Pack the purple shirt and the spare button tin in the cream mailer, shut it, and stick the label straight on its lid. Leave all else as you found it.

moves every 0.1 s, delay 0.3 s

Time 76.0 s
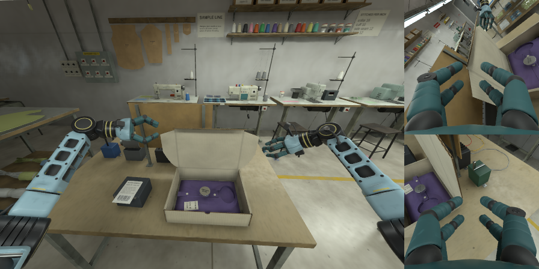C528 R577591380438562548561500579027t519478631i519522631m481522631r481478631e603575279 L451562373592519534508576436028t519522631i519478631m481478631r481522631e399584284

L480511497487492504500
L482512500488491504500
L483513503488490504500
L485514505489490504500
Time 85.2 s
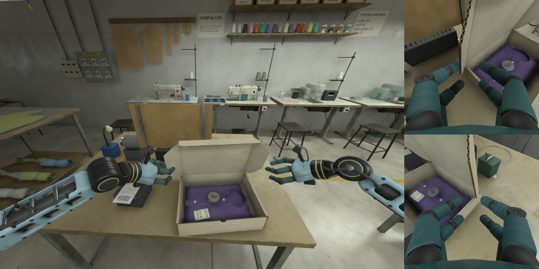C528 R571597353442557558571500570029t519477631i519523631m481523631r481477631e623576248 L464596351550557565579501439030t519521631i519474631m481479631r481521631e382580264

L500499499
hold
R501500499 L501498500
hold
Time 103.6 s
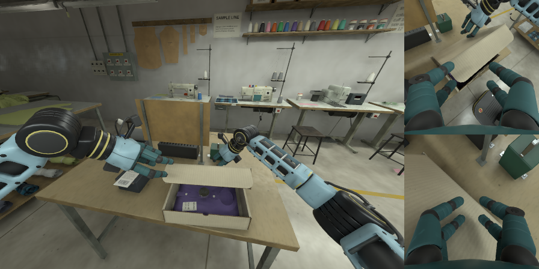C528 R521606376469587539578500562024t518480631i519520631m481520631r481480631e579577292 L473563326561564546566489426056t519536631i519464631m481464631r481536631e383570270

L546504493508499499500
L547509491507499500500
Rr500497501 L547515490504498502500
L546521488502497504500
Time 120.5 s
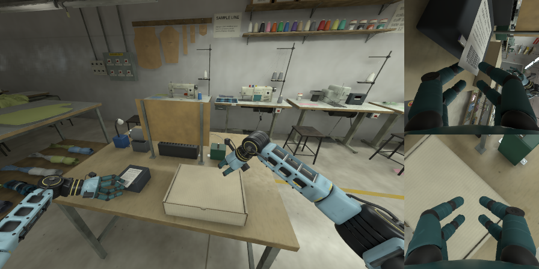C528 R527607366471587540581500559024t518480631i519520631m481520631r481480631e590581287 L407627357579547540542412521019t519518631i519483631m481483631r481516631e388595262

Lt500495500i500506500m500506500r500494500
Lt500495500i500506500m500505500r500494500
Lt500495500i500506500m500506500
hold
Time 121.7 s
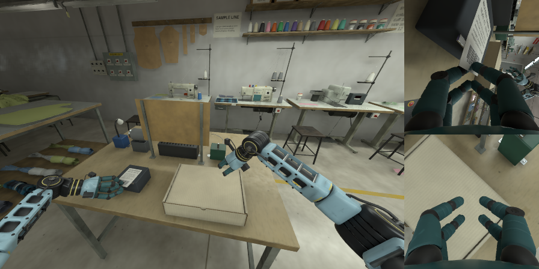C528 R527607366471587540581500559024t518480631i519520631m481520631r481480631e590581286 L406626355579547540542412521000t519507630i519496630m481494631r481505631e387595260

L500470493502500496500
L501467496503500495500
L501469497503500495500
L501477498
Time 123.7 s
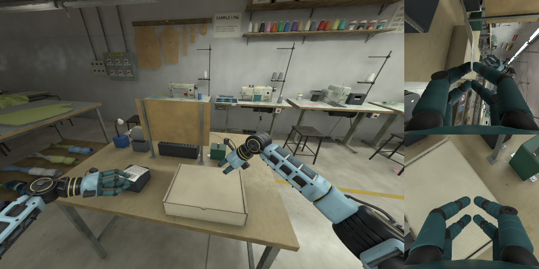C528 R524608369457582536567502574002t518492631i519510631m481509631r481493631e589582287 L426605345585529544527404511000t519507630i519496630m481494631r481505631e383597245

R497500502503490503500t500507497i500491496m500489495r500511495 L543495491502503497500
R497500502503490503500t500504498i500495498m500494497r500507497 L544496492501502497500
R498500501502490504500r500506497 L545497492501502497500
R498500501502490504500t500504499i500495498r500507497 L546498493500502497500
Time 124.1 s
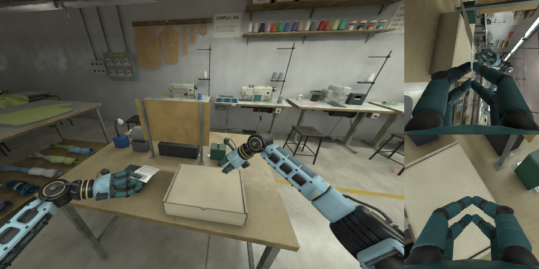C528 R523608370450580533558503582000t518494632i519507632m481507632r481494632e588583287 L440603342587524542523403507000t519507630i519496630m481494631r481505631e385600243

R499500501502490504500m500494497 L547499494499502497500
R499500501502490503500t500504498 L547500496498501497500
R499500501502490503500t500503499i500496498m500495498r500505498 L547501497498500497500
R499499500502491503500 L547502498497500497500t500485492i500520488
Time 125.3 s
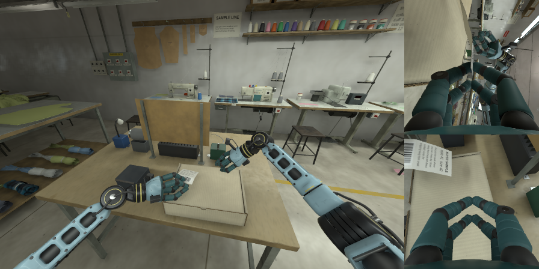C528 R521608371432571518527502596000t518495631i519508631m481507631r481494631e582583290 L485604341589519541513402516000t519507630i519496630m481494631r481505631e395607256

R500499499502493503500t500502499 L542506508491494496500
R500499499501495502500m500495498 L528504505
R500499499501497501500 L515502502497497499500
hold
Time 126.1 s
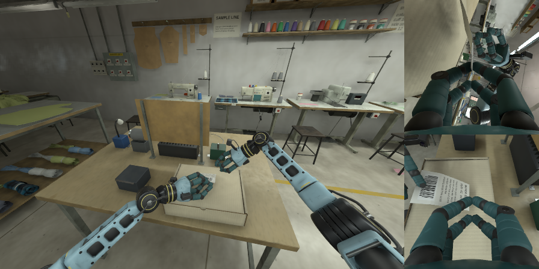C528 R520609371428568511515500599000t518495631i519508631m481507631r481494631e579582291 L504607345587520545506405530000t519507630i519496630m481494631r481505631e406612264

hold
hold
L499500499
hold
L499500499
Rt500502499i500497498
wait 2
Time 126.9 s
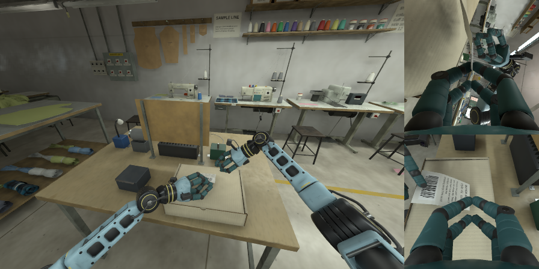C528 R521609371428568511515500599000t518495631i519508631m481507631r481494631e579582291 L504608345587520545506405530000t519507630i519496630m481494631r481505631e406612264

R494502500 L500505500495500501500
R489505501m500497498 L500510501489500502500
R485507500r500503498 L500512502484500503500
R485508500 L500511503480500504500
R487508499 L501509504478500505500
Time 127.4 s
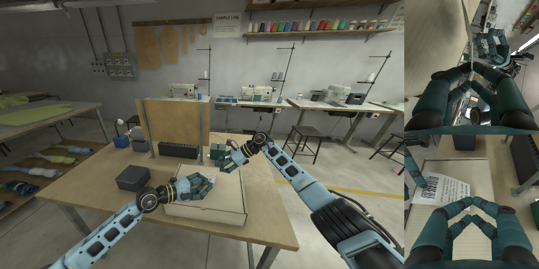C528 R520609371428568511515500599000t518495631i519508630m481507631r481494631e579582291 L504609345587521545506406533000t519507630i519496630m481494631r481505631e406612264

R489507498 L501507504478500505500
R490508497 L502506505478500505500
R490508496 L501506505477500505500
R490510496 L501505506477500505500
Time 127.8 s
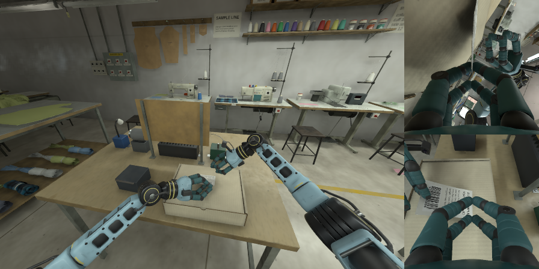C528 R515612372428568511515500599000t518495631i519508630m481507630r481494630e576582292 L504613347586534539510415552000t519507630i519496630m481494631r481505631e408611268

R491510496 L501505506478500505500
R492510497 L501504505481500504500
R494509497 L501503504485500503500
R496510498 L501501502490500502500
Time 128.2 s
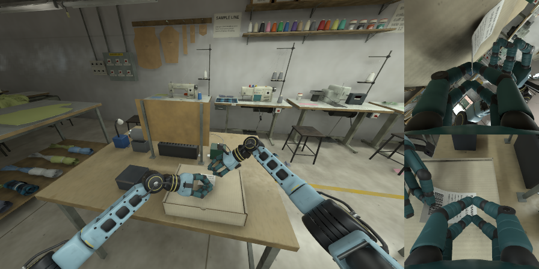C528 R512615371428568511515500599000t518495631i519508630m481507630r481494630e574584292 L505615348584547528514432572000t519507630i519496630m481494631r481505631e411608274

R498510498
R499508498
Lt500489495i501515492m500517491r500482491
L500500499t500496498i500505497m500506497r500494497
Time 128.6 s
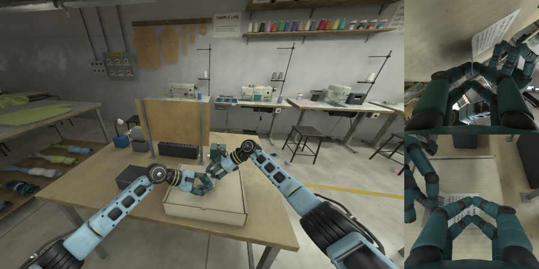C528 R510618371428568511515500599000t518495631i519508630m481507630r481494630e573585291 L505616350582553520516445582000t519507630i519496630m481494631r481505631e414606279

Lt500501500i500499500m500499500r500501500
Lt500503500i500497500m500497500r500503500
Lt500505500i500495500m500495500r500505500
Lt500508500i500489500m500493500r500508500
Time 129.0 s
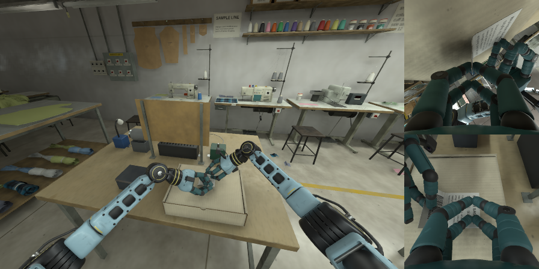C528 R510619371428568511515500599000t518495631i519508630m481507630r481494630e573586291 L505616350582554519516446582000t519508630i519495630m481493631r481506631e414605280

Lt500505501i500488501
Li500489501m500496500r500505500
L500499499500499500500
L501499498500496500500i500495500
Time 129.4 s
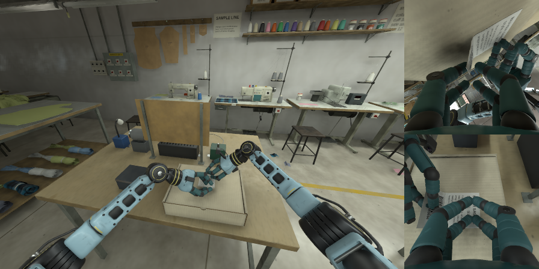C528 R510619371428568511515500599000t518495631i519508630m481507630r481494630e573586291 L505617350582554519516446582012t519515631i519486631m481487631r481513631e414605280

L501499496500493500500m500499500
L501499495500491500500i500498500
L501498495500490500500
L501498495500490500500i500499501
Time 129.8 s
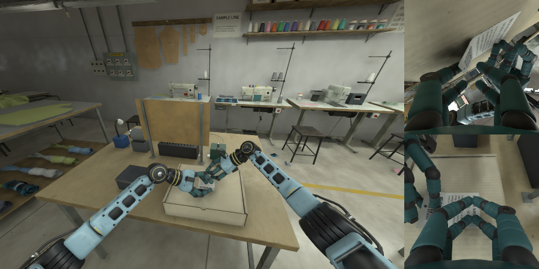C528 R510619371428568511515500599000t518495631i519508630m481507630r481494630e573586291 L505617350581554522513446583017t519515631i519482631m481485631r481515631e414606279

L501498495500490500500
L501498494500489500500i500500501
L501499494500489500500
L502499494500489500500
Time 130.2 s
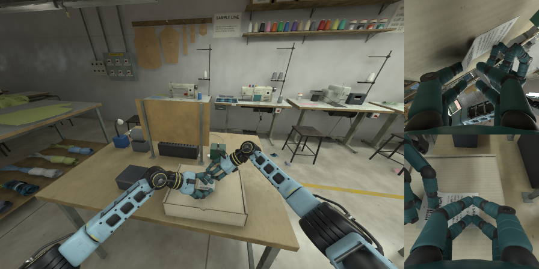C528 R510619371428568511515500599000t518495631i519508630m481507630r481494630e573586291 L505617349579554530505446584016t519515631i519482631m481484631r481515631e412606278

L502498495500489500500i500499500
L502498495500490499500
L501498495500491499500
Rm500498499
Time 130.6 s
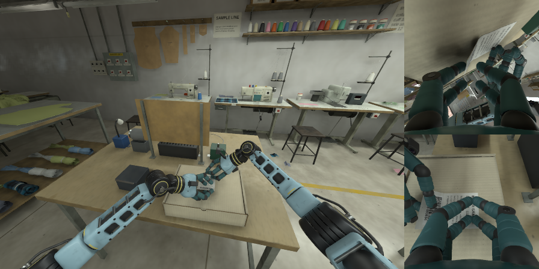C528 R510619371428568511515500599000t518495631i519508630m481507630r481494630e573586291 L505617348574554539495445584015t519515631i519484631m481484631r481515631e412608275

hold
Rr500503499
L500500499i500501500
hold
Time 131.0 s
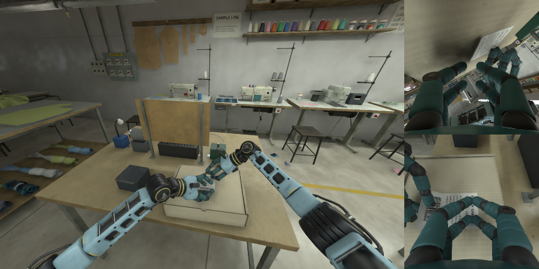C528 R510619371428568511515500599000t518495631i519508630m481507630r481494630e573586291 L505616348571554546488445583015t519515631i519484631m481484631r481515631e412610274

R501502499
L500500499500499500500
L500499498
L497498491
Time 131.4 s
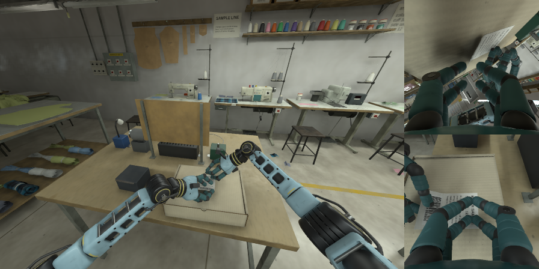C528 R510619371428568511515500599000t518495631i519508630m481507630r481494630e573586292 L505616348571554546487445583015t519515631i519484631m481484631r481515631e412610274

L493496485500499500500
L483491483500503500500
R501501499 L473486486500507500500t500506500i500495500m500495500r500506500
R501496499500499500500 L460479492500513501500t500515500i500485500m500485500r500515500
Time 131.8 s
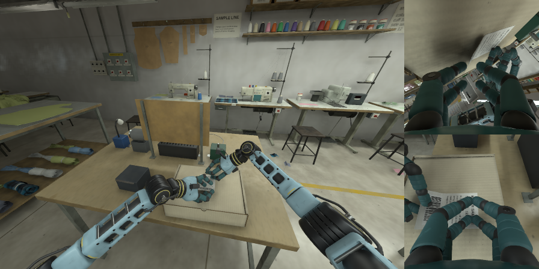C528 R510619371427568511515500599000t518495631i519508630m481507630r481494630e573586292 L505616346570554547486445583014t519515631i519484631m481484631r481515631e412610273

R500490498500498500500 L449474498500516501500t500514500
R495487489500498500500 L441469505500516500500
R489489477 L437466510500515499500
R484495469500499500500t500501499 L436464512500513499500r500502500
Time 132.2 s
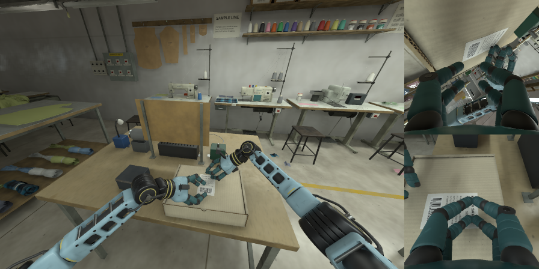C528 R510619371427568511514500599000t518495631i519508630m481507630r481494630e573586292 L496612342573554541494445584032t519525631i519476631m481476631r481524631e404607270

R484502467 L437464513500512499500
R488509475 L445468512500510499500
R493513485t500502499 L455474510500508499500
R498511493 L471483506
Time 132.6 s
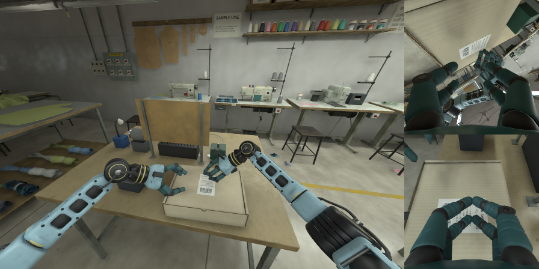C528 R506616364428568510513499599000t518495630i519508630m481507630r481494630e577587290 L476602345579554529507446584044t519530631i519470631m481470631r481530631e394598268

R500506497 L485491503501503500500
R501496498m500497499
R501490497 L499498500
R499487490
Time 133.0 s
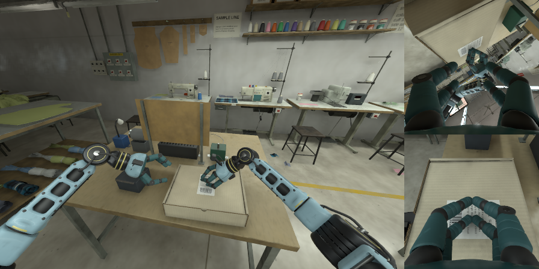C528 R504620360427568510513500599000t518495630i519508630m481507630r481494630e580591287 L462594348581554522513446583045t519530631i519470631m481469631r481530631e391592269

R498488481
R497495474
R498502472e512512488
R499509479
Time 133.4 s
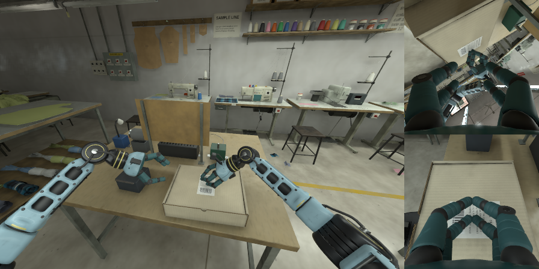C528 R504617358427568509513500599000t518495630i519508630m481507630r481494630e580591287 L461594348582554522514445583045t519530631i519470631m481469631r481530631e391592269

R499513488
R500511495
hold
hold
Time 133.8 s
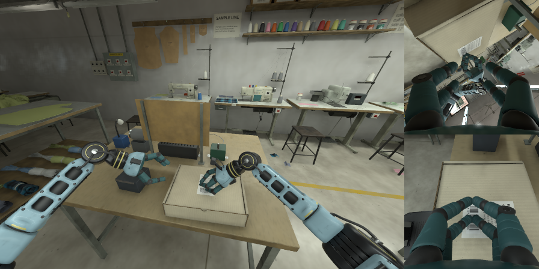C528 R503618351427568510513500599000t518495630i519508630m481507630r481494630e585594283 L461594348582554522514445582045t519530631i519470631m481469631r481530631e391592270

hold
R501489499
R502476499
R507465498t500495500i500503500m500504500r500495500
R516463496t500482502i500516502m500517502r500482502
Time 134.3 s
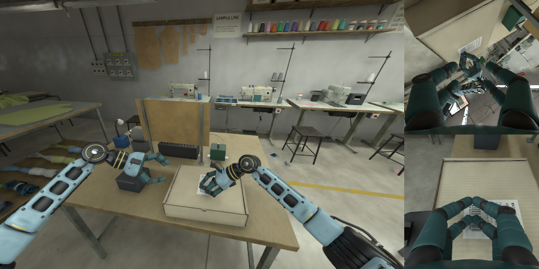C528 R503620350427568510513500599000t518495630i519508630m481507630r481494630e585596282 L461594348582554522514445582045t519530631i519470631m481469631r481530631e391592270

R531465493t500476501i500523501m500525501r500474501
R546469491t500479500i500520500r500478500
R556471489500500500500t500489499
R561473488m500505500r500495500
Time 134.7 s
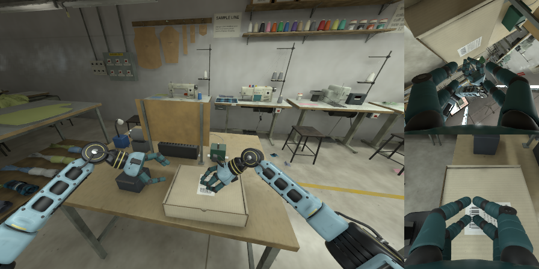C528 R505611350427568510513500599007t518488631i519512631m481512630r481489631e587592283 L461594348582554522514445583045t519530631i519470631m481469631r481530631e391592269

R562474487m500501500r500499500
R560475488
R552478489t500501500i500499500m500499500r500501500
R542482491i500499500
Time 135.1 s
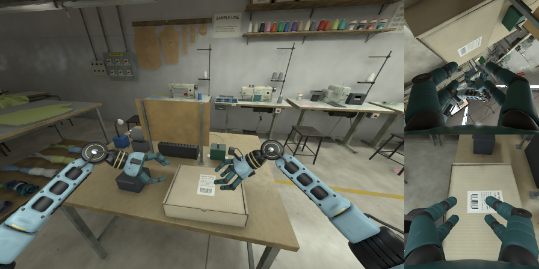C528 R523601347427568510514500599047t518468631i519531631m481532631r481468631e600588277 L461594348582554522514445583045t519530631i519470631m481469631r481530631e390592269

R527488494
Rm500499500r500501500
hold
hold
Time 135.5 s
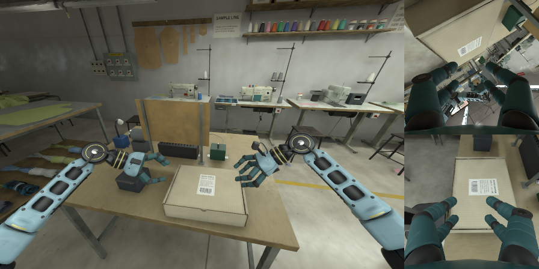C528 R537595344427568510513499599046t518469631i519531631m481532631r481468631e606585273 L461594348582554522514445582045t519530631i519470631m481469631r481530631e390592269

hold
hold
hold
hold
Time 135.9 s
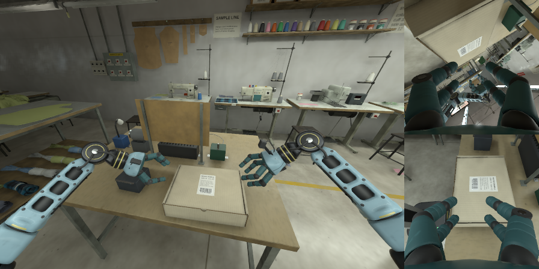C528 R541593343427568510513500599046t518469631i519531631m481531631r481469631e607584272 L461594348581554522514445583045t519530631i519470631m481469631r481530631e390592269

hold
hold
hold
hold
